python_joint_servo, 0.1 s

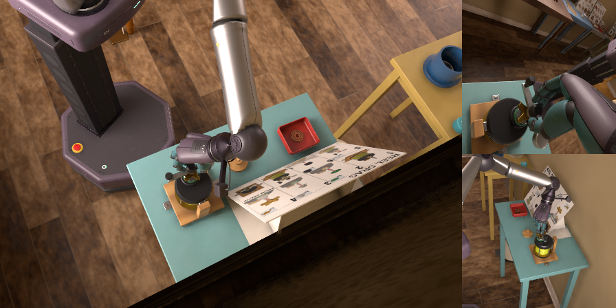R joints -18 75 -62 69 33 90 123, 528 -174 1003, 2 1 -100, -94 -33 -2, 27, tips 15 25 124, 24 66 126, 6 67 125, -10 43 56, -22 42 51. Torso joints 820. Base. Camera 686 -430 1891, -10 36 -93, 83 55 12
arm.servo_j([-0.307, 1.307, -1.088, 1.200, 0.581, 1.564, 2.142])
arm.gripper.move(0.027)
arm.move_thumb(0.015, 0.025, 0.124)
arm.move_index(0.024, 0.066, 0.126)
arm.move_middle(0.006, 0.067, 0.125)
arm.move_ring(-0.010, 0.043, 0.056)
arm.move_little(-0.022, 0.042, 0.051)
torso.move(0.820)
base.move(0.000, 0.000, 0.000)

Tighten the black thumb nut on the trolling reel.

arm.servo_j([-0.496, 1.219, -1.079, 1.473, 0.427, 1.107, 1.667])
arm.gripper.move(0.028)
arm.move_index(0.024, 0.068, 0.126)
arm.move_middle(0.006, 0.068, 0.125)
arm.move_ring(-0.010, 0.042, 0.060)
arm.move_little(-0.022, 0.041, 0.054)
